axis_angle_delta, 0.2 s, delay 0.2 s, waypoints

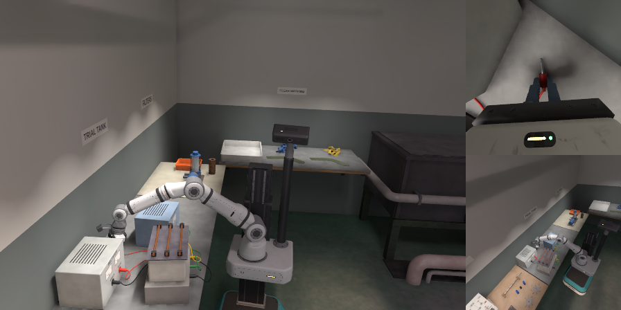R 314 -669 14, 15 -15 -98, -72 -69 0, 14. Base. Camera 1695 119 1048, -94 -14 -31, -16 99 4

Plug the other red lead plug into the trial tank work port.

position: -0.1 0.2 1.3; rotation: -0.21 0.59 0.78 0.2; gripper: 0.0
base: 0.0 0.0 0.0
